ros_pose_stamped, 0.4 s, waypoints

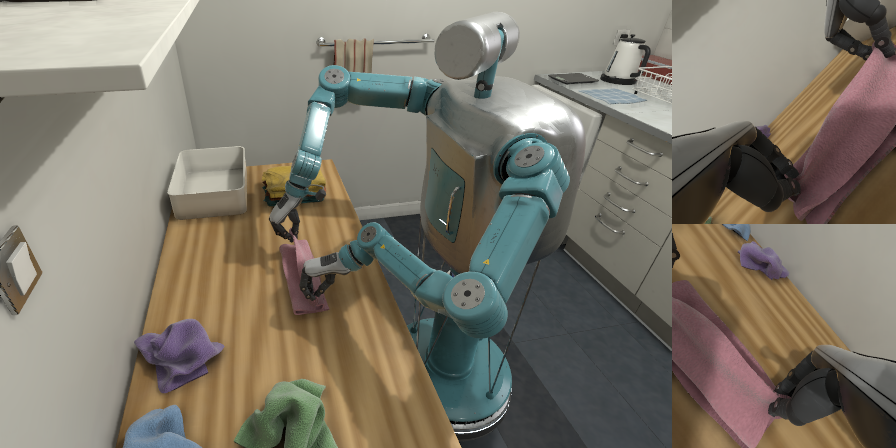R 539 -108 62, -22 -3 -98, 96 14 -22, 0, tips 15 37 125, 21 48 125, 4 47 126. L 518 121 50, 25 -3 -97, -96 13 -26, 0, tips 15 -33 123, 21 -46 124, 4 -43 123. Base. Camera 625 873 772, -18 -81 -56, -98 22 0
right_pose: {position: {x: 0.5385, y: -0.1080, z: 0.0624}, orientation: {x: -0.648, y: -0.753, z: 0.084, w: 0.073}}
right_gripper: {position: 0.0000}
right_thumb: {thumb_x: 0.0148, thumb_y: 0.0374, thumb_z: 0.1250}
right_index: {index_x: 0.0213, index_y: 0.0479, index_z: 0.1249}
right_middle: {middle_x: 0.0043, middle_y: 0.0470, middle_z: 0.1255}
left_pose: {position: {x: 0.5179, y: 0.1212, z: 0.0500}, orientation: {x: -0.653, y: 0.746, z: -0.097, w: 0.085}}
left_gripper: {position: 0.0000}
left_thumb: {thumb_x: 0.0151, thumb_y: -0.0331, thumb_z: 0.1232}
left_index: {index_x: 0.0214, index_y: -0.0463, index_z: 0.1243}
left_middle: {middle_x: 0.0040, middle_y: -0.0432, middle_z: 0.1231}
base: {forward: 0.0000, left: 0.0000, turn_left: 0.000}

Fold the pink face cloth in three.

right_pose: {position: {x: 0.5559, y: -0.1077, z: 0.0449}, orientation: {x: -0.643, y: -0.747, z: 0.129, w: 0.114}}
right_thumb: {thumb_x: 0.0207, thumb_y: 0.0801, thumb_z: 0.1010}
right_index: {index_x: 0.0172, index_y: 0.0213, index_z: 0.1096}
right_middle: {middle_x: 0.0060, middle_y: 0.0328, middle_z: 0.1166}
left_pose: {position: {x: 0.5258, y: 0.1222, z: 0.0379}, orientation: {x: -0.654, y: 0.747, z: -0.090, w: 0.081}}
left_thumb: {thumb_x: 0.0204, thumb_y: -0.0702, thumb_z: 0.1045}
left_index: {index_x: 0.0169, index_y: -0.0211, index_z: 0.1094}
left_middle: {middle_x: 0.0058, middle_y: -0.0338, middle_z: 0.1172}
base: {forward: 0.0000, left: 0.0001, turn_left: 0.000}
